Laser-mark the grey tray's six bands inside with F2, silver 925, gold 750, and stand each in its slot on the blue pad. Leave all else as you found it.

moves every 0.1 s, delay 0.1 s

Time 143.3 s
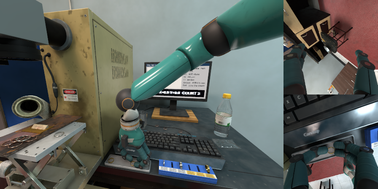C512 R491577328507600505590496456013t500485629i512514630m488516631e549475325 L435613173458557571476568431126t500575645i512426647m488426647e492517105 E464512

R500494500t500501500
R500492500
R500490500
R500491500
R500494500
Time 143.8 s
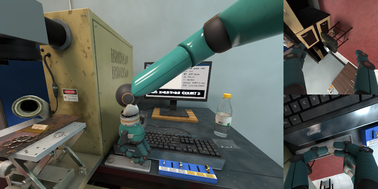C512 R491573329507600505590496456012t500485629i512513630m488515631e550473325 L435613173458557571476568431126t500575645i512426647m488426647e492517105 E464512

hold
hold
hold
R499492496502498499500
R498481491504495499500
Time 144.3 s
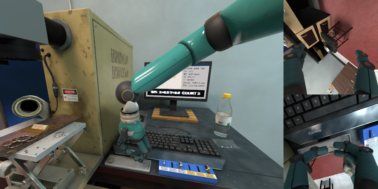C512 R491572329507600505590496456012t500485629i512513630m488515631e550472325 L435613173458557571476568431126t500575645i512426647m488426647e492517105 E464512

R497469486506492498500
R496460481508489497500
R494455478509488498500e492468497
R491455476510488498500
R487457474512488499500
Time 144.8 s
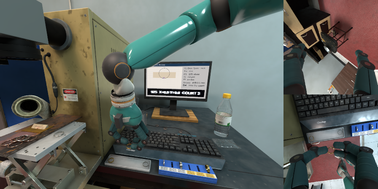C512 R489551319508597521596498474012t500485629i512513630m488515631e549460325 L435613173458557570476568431126t500575645i512426647m488426647e492517105 E464512

R482458473513489500500t500503499i500499500
R477464472513491501500m500497499
R472468471514491502500
R466473472515492502500t500502499
R461477475515493500500m500499500
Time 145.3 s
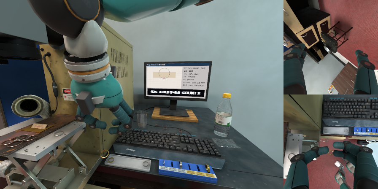C512 R476530305499588547600505493008t500487629i512513630m488513630e534446319 L435612173458557571476568431126t500575645i512426647m488426647e492517105 E464512

R457484478515495497500t500500501i500499501m500499501e442491467
R452489481515496496500t500501500i500499500m500499500e441496461
R449494484514496494500t500502499i500498499m500498499
R450498488514497493500t500501500i500499500m500499500
R452499493513498492500t500499501
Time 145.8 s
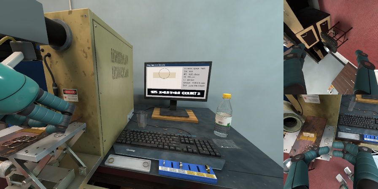C512 R451523295500572569600497503006t500489628i512511630m488511630e503444301 L435613173458557570476568431126t500575645i512426647m488426647e492517105 E464512

R458501498511498492500t500499501
R477501501
R494501501
hold
R501500501500500500500
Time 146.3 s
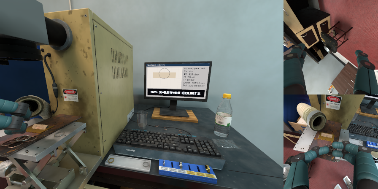C512 R437523294504563578599488504006t500488629i512511630m488511630e488450286 L435613173458557571476568431126t500575645i512426647m488426647e492517105 E464512

hold
hold
hold
B500502500
B500507500
B499512500
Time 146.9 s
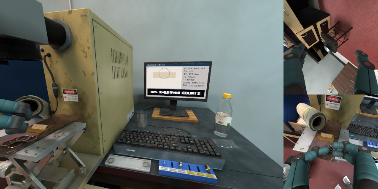C512 R437523294504563578599488504006t500488629i512511630m488511630e488450286 L434613173458557571476568431126t500575645i512426647m488426647e492517105 E464512

B499517500
B499521500
B498525500
B498529500
B498532500
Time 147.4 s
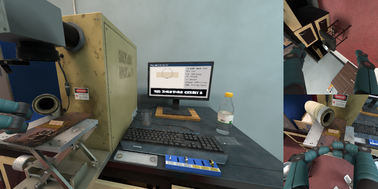C512 R442525297505563578599488503006t500488629i512511630m488511630e492452288 L438615176458557571475568431126t500575645i512426647m488426647e494519107 E464512

B498534500
B498535501
B498536501
B498535500
B498535500
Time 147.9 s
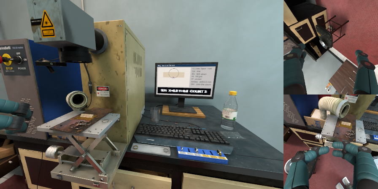C512 R437525295504563578599488504006t500488629i512511630m488511630e488452288 L435615174457557570476568431126t500575645i512426647m488426647e493519107 E464512

B498534500
B498532500
B499529500
B499526500
B499522500
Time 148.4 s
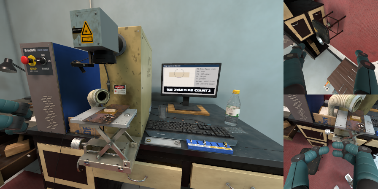C513 R438526296505563578599488503006t500488629i512511630m488511630e489452288 L434615175458557571475568431126t500575645i512426647m488426647e491519107 E464512

B499517500
B499512500
B499507500
hold
hold
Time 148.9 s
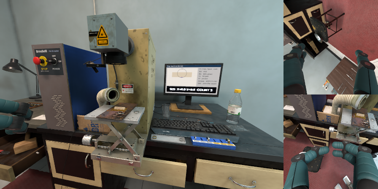C512 R441528298504563578599488504006t500488629i512511630m488511630e492454290 L439617177458557570476568431126t500575645i512426647m488426647e497521109 E464512

hold
R500502500 L500501500
R500506500e499507504 L501504498e499501501
R500510500499500499500e497514509 L502507497499500499500e498503502
R500513500e496519512 L502510498e498505504
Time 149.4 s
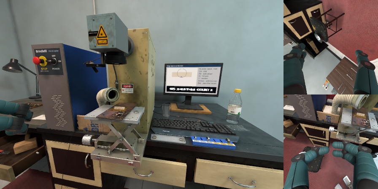C512 R441529298504563578599488504006t500488629i512511630m488511630e492455290 L439618176457557570476568431126t500575645i512426647m488426647e496522110 E464512

R500515500e495521512 L500513500e498509506
R500516500500500500500e494523512 L500516500e498512507
R500519500e494527513 L500519499500500500500e498515507
R500521500e494530512 L499521500e498518507
R500522500e494530510 L499523501e498520507
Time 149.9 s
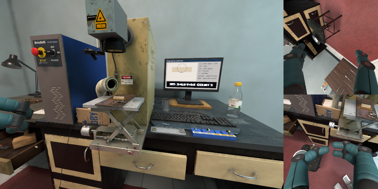C512 R436526297505564577599487505006t500488629i512511630m488511630e484456297 L436614174458559569477567430126t500575645i512426647m488426647e492514112 E464512

R500524500e494531509 L500525501e497522507
R500522500e495529508 L500523501e498521506
R500519500e496526506 L499520501e499519505
R500517500e497523505 L499518500e499517503
R500520500e497525505 L500520500e498519503
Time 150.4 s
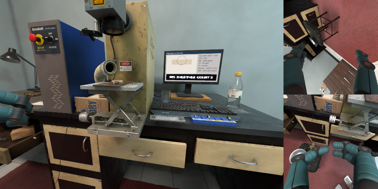C511 R433527297505564577599487504006t500488629i512511630m488511630e478460302 L432615175458558570477567430126t500575645i512426647m488426647e486514115 E464512

R500519500e497524505 L500519501e499518503
R500519500e497523504 L499519501e499519503
R500520500e497524504 L499520501e498520503
R500519500e498524503 L500520501e498519503
R500517500e498521503 L500519501e499518503
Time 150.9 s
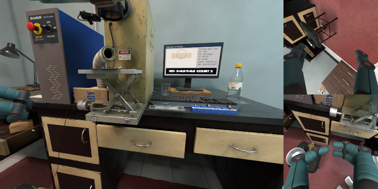C512 R438524300505564577599487504006t500488629i512511630m488511630e481460308 L436612178458558570476567430126t500575645i512426647m488426647e489510120 E464512

R500518500e498521503 L500518500e499518502
R500520500501500500500e497524503 L500520500e498520502
R500522500e497524502 L499522500e498521503
R500521500e497522502 L499522500e498521504
R499519501e498518502 L500520500e498519503
